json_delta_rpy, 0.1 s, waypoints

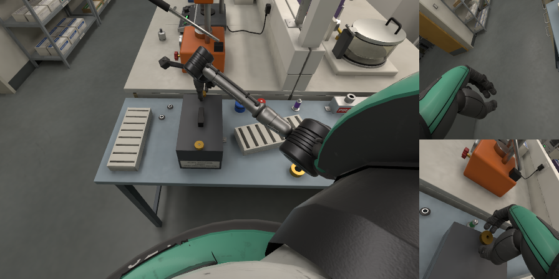R 567 -280 137, 2 1 -100, 77 -64 1, 33, tips 15 22 124, 23 70 125, 6 70 125, -10 41 63, -21 39 56. L 363 429 277, 1 1 -100, -100 0 -1, 9, tips 14 -35 124, 23 -59 126, 6 -59 125, -10 -41 66, -21 -40 59. Base. Head -29 54. Camera 65 -35 630, 51 -28 -81, -48 -88 0

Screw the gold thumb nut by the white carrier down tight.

{"right": {"position": {"x": -7.0, "y": -15.3, "z": 0.6}, "rotation": {"roll": 0.0, "pitch": -0.1, "yaw": 0.1}, "thumb": {"thumb_x": 0.1, "thumb_y": 0.2, "thumb_z": -0.2}, "index": {"index_x": 0.0, "index_y": 0.1, "index_z": 0.0}, "middle": {"middle_x": 0.0, "middle_y": 0.1, "middle_z": 0.0}, "ring": {"ring_x": -0.1, "ring_y": -0.3, "ring_z": 2.4}, "little": {"little_x": 0.0, "little_y": 0.0, "little_z": 1.3}}, "left": {"position": {"x": -0.2, "y": -0.4, "z": 0.4}, "grip": 0.08, "middle": {"middle_x": 0.9, "middle_y": 0.1, "middle_z": 0.1}, "ring": {"ring_x": -0.1, "ring_y": -0.2, "ring_z": -0.4}, "little": {"little_x": 0.4, "little_y": 0.0, "little_z": 0.0}}, "base": {"forward": -0.1, "left": -0.2, "turn_left": 0.0}, "head": {"pan": 0.6, "tilt": -0.3}}
